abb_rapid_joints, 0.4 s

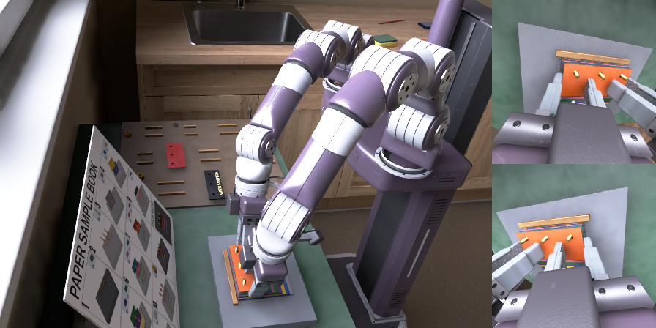R joints -49 65 5 50 11 46 43, 441 298 863, 6 28 -96, 0 -96 -28, 31. L joints 35 28 41 70 19 48 -48, 440 389 862, 8 -25 -97, 0 -97 25, 37. Torso joints 670. Base. Camera 623 941 1555, -20 -79 -59, -98 19 8
T_ROB_R: MoveAbsJ [-49.2,65.2,4.7,49.6,10.7,45.9,43.1], vmax, fine, tool0;
T_ROB_R: g_MoveTo 31.2;
T_ROB_L: MoveAbsJ [35.0,28.2,40.5,69.6,19.4,48.0,-48.5], vmax, fine, tool0;
T_ROB_L: g_MoveTo 37.1;
Set_torso [669.6];
Set_base [0.0,0.0,0.0];

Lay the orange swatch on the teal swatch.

T_ROB_R: MoveAbsJ [-48.4,61.2,5.4,52.5,11.3,46.1,42.1], vmax, fine, tool0;
T_ROB_R: g_MoveTo 31.0;
T_ROB_L: MoveAbsJ [35.4,26.7,39.1,69.9,18.9,51.0,-47.8], vmax, fine, tool0;
T_ROB_L: g_MoveTo 36.9;
Set_base [0.2,0.0,0.0];
